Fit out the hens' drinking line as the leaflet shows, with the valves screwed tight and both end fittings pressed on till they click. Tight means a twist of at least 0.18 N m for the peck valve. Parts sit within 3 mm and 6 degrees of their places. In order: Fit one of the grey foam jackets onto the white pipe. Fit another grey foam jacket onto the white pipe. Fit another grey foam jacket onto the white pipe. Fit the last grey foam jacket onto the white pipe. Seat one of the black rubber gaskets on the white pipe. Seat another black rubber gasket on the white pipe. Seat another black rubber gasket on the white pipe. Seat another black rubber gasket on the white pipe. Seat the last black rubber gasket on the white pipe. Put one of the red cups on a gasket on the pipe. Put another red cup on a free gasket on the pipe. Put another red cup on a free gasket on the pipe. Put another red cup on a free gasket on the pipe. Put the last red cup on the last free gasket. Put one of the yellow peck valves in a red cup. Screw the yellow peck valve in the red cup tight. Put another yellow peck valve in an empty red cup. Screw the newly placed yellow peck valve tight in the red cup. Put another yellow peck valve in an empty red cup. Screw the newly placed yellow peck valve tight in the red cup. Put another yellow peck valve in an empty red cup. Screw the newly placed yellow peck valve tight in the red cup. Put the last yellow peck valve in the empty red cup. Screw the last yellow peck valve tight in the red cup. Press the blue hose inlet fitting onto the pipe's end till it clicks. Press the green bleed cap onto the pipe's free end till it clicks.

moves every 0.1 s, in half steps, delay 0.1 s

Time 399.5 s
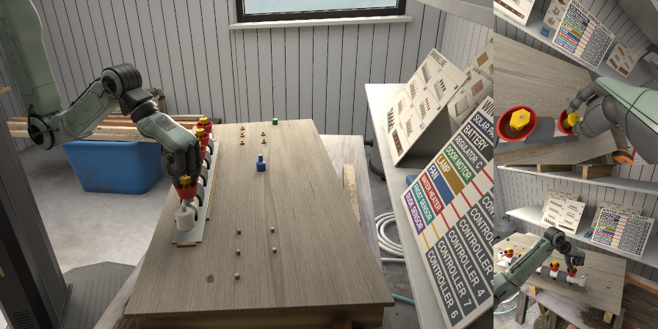C526 R461602451501600500586499449001t506541648i534569650m508554583r486550575e363583498

Rt512506498i493495497
Rt513507498i494494497
Rt512508497i495492497
Ri497491498
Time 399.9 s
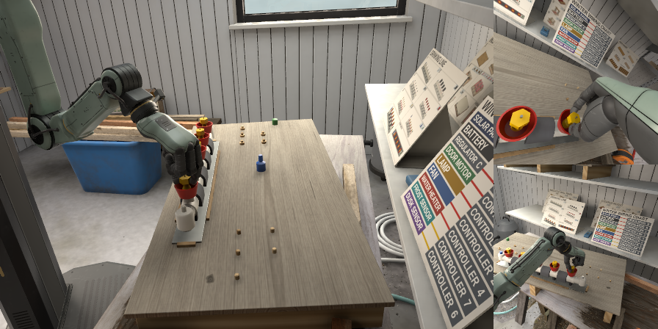C526 R461602451501600500586499449009t514536649i525575650m508554583r486550575e363583498

Rt505500500i497500500
Rt504498500i499503500
Rt502497500i499504500
Rt496498500i504502500
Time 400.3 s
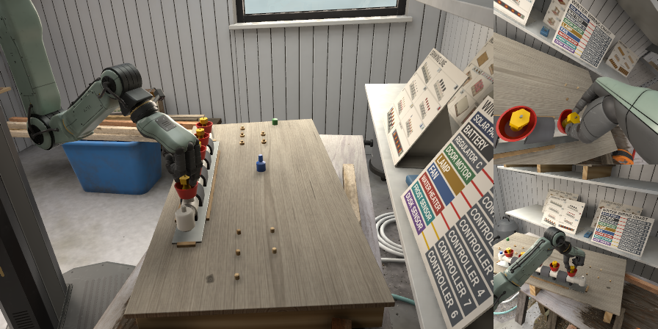C526 R461602451501600500586499449013t521534649i521577651m508554583r486550575e363583498

Rt488501500i510499500
Rt483506500i515494500
Rt485509500i514492500
Rt494509499i507492499
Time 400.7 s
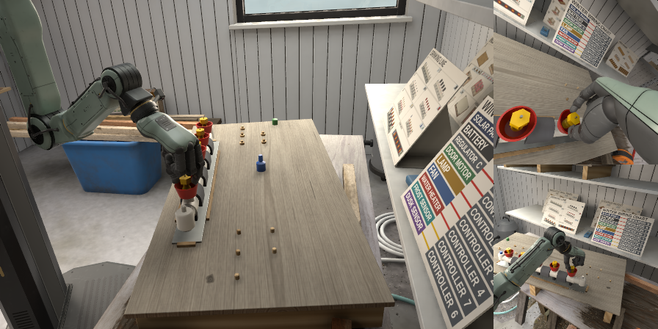C526 R461602451501600500586499449013t510534649i531577651m508554583r486550575e363583498

Rt502509499i499492498
Rt507509499i494491498
Rt509506500
Rt508505500i496495499
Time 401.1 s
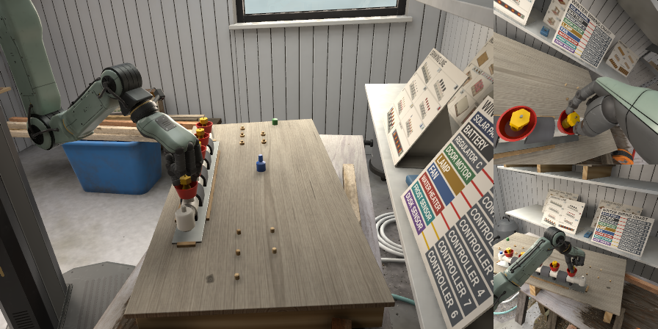C526 R461602451501600500586499449000t504543648i536568650m508554583r486550575e363583498

Rt509504499i496495498
Rt510504499i495496498
Rt511504498i494496497
Rt512505498i493496497
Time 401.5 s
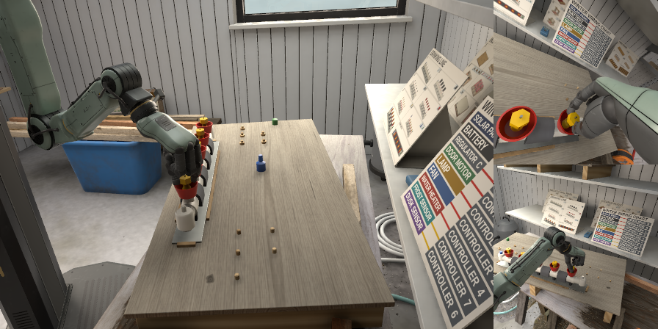C526 R461602451501600500586499449002t507540649i533570650m508554583r486550575e363583498

Rt513506498i493495497
Rt512508498i493493498
Rt511509498
Rt506501500i497500500
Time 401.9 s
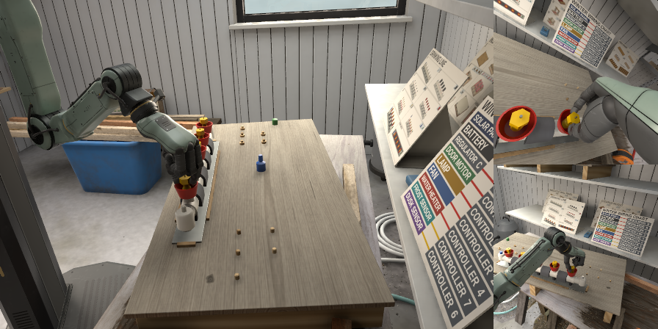C526 R461602451501600500586499449010t516536649i524575650m508554583r486550575e363583498

Rt504499500i499502500
Rt503497499i499504499
Rt499497499i501503499
Rt491499500i507501500
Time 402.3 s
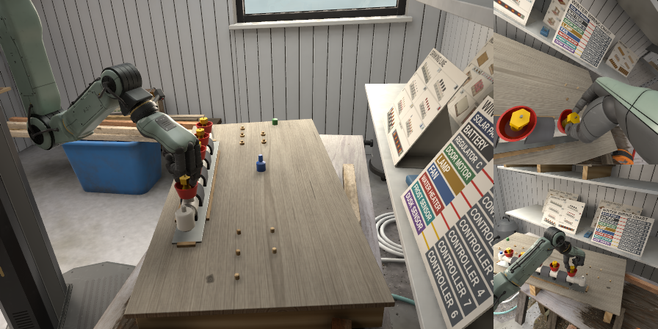C526 R461602451501600500586499449014t522534649i521578650m508554583r486550575e363583498

Rt485504500i514496500
Rt484508500i515492500
Rt490509500i510491500
Rt498509500i501492500
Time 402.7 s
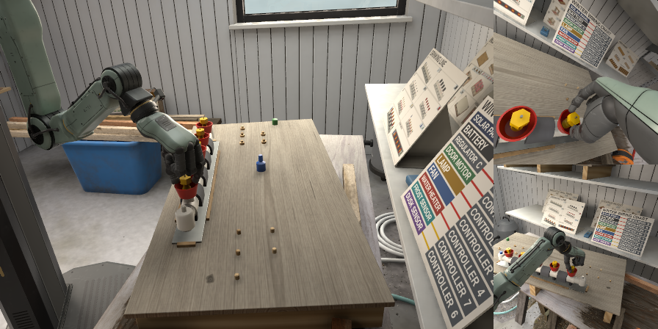C526 R461602451501600500586499449010t507536649i535575650m508554583r486550575e363583498

Rt505509499i495491498
Rt508509499i494491498
Rt508505500i496494499
Rt508504500i496495498
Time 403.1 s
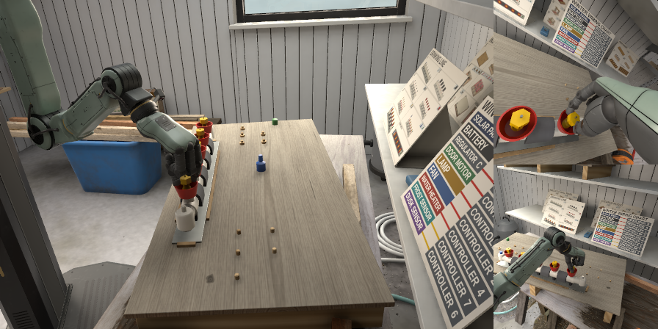C526 R461602451501600500586499449000t505543648i535568650m508554583r486550575e363583498

Rt509504499i495496497
Rt510504498i494496497
Rt512505498i494496497
Rt512506498i493495498
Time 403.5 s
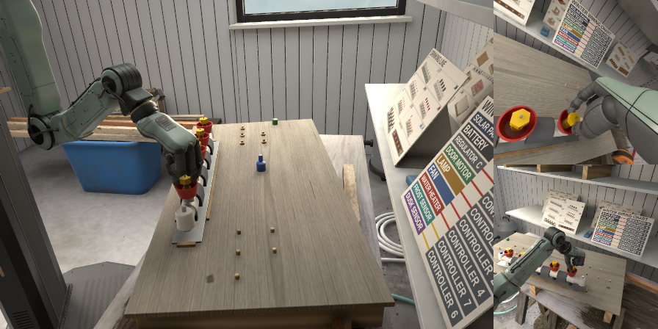C526 R461602451501600500586499449004t508540649i532571650m508554583r486550575e363583498

Rt512507498i493493498
Rt511508498i494492498
Rt509510498
Rt505500500i499501500
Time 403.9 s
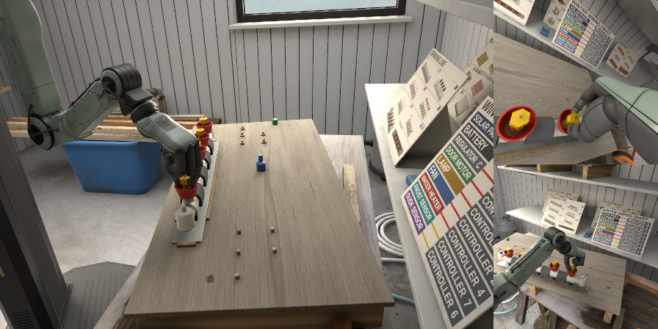C526 R461602451501600500586499449011t517535649i522575651m508554583r486550575e363583498

Rt504497500i500504500
Rt502497499
Rt495498499i505502499
Rt487502500i512498500
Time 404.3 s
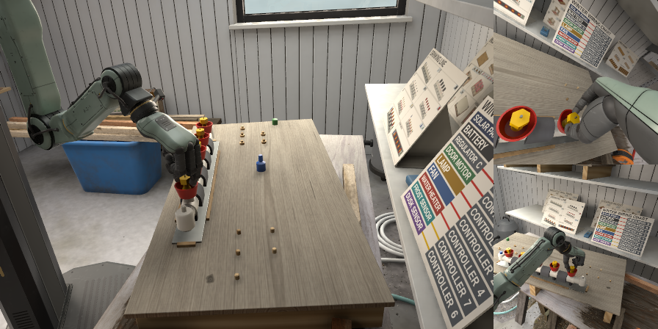C526 R461602451501600500586499449015t522533649i521579651m508554583r486550575e363583498

Rt483507500i515494500
Rt486509500i512492500
Rt495509500i505492499
Rt503509499i498491498
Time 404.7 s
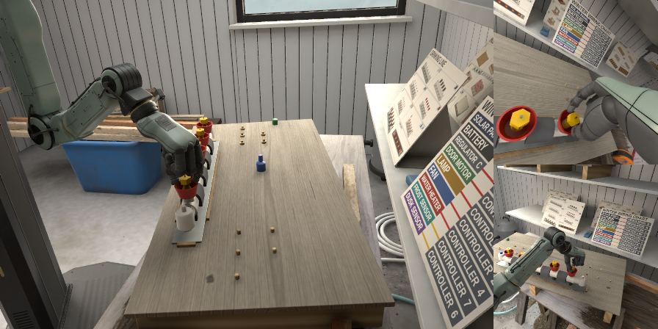C526 R461602451501600500586499449007t504538649i537573650m508554583r486550575e363583498

Rt508509499i494491498
Rt509506500
Rt508505500i496495499
Rt509504499i496495498
